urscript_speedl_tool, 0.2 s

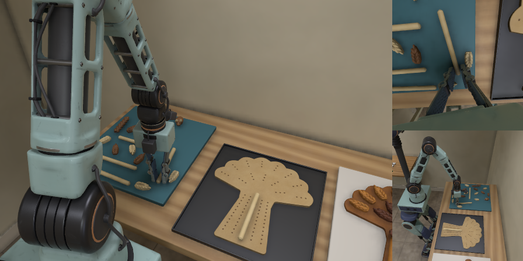R -114 635 626, 0 100 1, 97 0 -25, 20. Base. Camera 674, -1 60 80, 100 1 0

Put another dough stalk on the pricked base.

speedl(in_tool([0.000, 0.000, 0.000, 0.00, 0.00, 0.00]), a=5)
rq_move(233)
set_base([0.000, 0.000, 0.00])
